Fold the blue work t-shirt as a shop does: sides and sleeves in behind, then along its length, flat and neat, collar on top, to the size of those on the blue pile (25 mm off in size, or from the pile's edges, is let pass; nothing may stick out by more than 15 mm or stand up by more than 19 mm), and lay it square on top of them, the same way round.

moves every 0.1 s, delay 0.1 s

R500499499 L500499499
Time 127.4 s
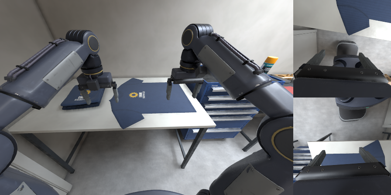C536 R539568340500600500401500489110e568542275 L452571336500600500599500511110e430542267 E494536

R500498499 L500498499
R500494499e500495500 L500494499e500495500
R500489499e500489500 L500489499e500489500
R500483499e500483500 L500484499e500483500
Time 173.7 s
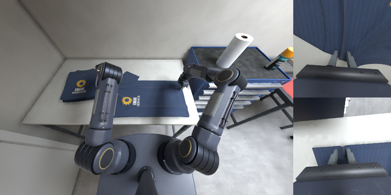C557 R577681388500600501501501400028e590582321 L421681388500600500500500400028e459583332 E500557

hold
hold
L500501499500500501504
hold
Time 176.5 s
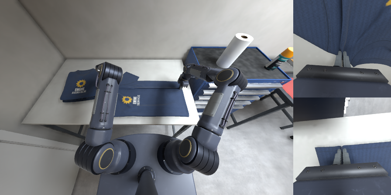C557 R577681388500600501500501400005e590582321 L421681388500600500500500400003e459582332 E500557

hold
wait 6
R500499497499499500500 L499497498
R500494496 L499493496499500500500
R500490495498500500500 L499489495
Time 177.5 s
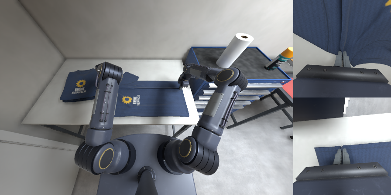C557 R577680388500600500501500400004e590582321 L420680387500600500500500400003e459582331 E500557

R500486494 L500486494498500500500
R500484493499500500500 L499484493
R500483492498500500500 L499483492498500500500
R501482491497500500500 L499482490498500500500
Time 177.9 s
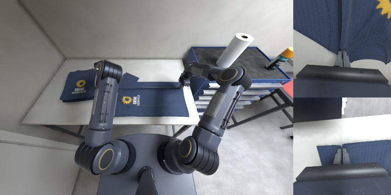C557 R577675385500600498501498400004e590578319 L420674385500600498500498400003e460579330 E500557

R501481489 L499482489497500500500
R501480487498500500500 L500481487497500500500
R500480485497500500500 L500480486497500500500
R500479484496500500500 L499479484497500500500
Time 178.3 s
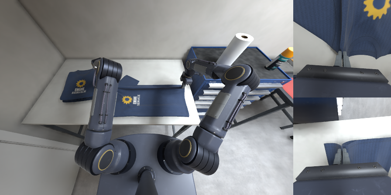C557 R577667381499600495500495400004e591573316 L420667381500600494500494400003e461574327 E500557

R500478482497500500500 L499479482497500500500
R500478480497500500500 L499478480497500500500
R500478479496500500500 L500478479497500500500
R500478479496500500500 L500478478496500500500e510490491
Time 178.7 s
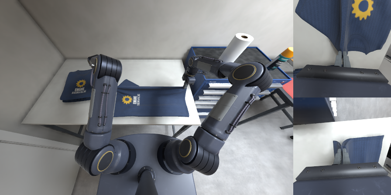C557 R577659374499600490500490400004e591567310 L420658373500600490499490400003e463567323 E500557

R499477477496500500500 L499477477496500500500e511490490
R500476476496500500500 L499477477496500500500
R500476476496500500500 L499477476496500500500e509490489
R500477477496500500500 L499478477496500500500e513494491
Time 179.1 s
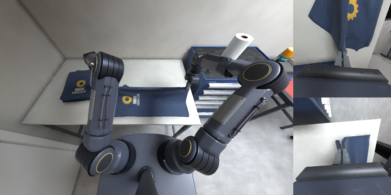C557 R577649365499599485501485401004e592560304 L420649364500599485499485401003e466562318 E500557

R500478477496500500500 L500477477496500500500e511493490
R500478477496500500500 L500478477496500500500e507491489
R499478477496500500500 L499479477496500500500e508493491
R499478478496500500500 L499479477496500500500e511497493
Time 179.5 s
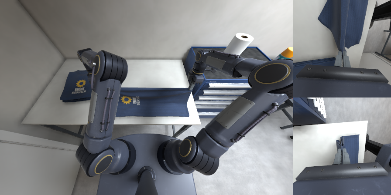C557 R577640356499598480500480402004e591554296 L420640355500598480499480402003e470558313 E500557

R500480478496499500500 L500479478496500500500e510496492
R500481478496499500500 L500481478496500500500e507494491
R500481478496500500500 L499481478496500500500e508496493
R500482479496500499500 L499482478496500500500e511500495
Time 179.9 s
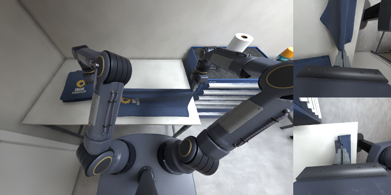C557 R577632347499597475501475403004e590549290 L420632346500597475499475403003e474555309 E500557

R500483480497500500500 L499484480496500500500e509500495
R500484481497500500500 L499485481496500500500
R500485482497500500500 L499486482497500500500
R499486483497500500500 L499487483497500500500
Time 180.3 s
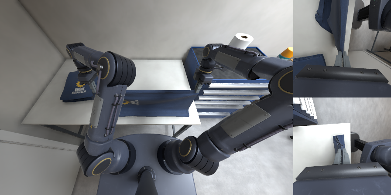C557 R578625339500596471501471404004e589545283 L420625338500595470500470405003e478554306 E500557

R500488485498500500500 L500488485
R500489486498500499500 L499489486498500500500
R500490487498500500500 L499490487498500500500
R499492489498500500500 L499492489498500500500
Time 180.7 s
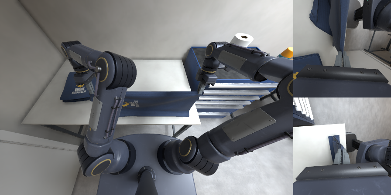C557 R578621333500595468501468405004e588543278 L420620333500595468499468405003e479551302 E500557

R500493491498500500500 L500494491498500500500
R500496494 L500496495
hold
R499499499
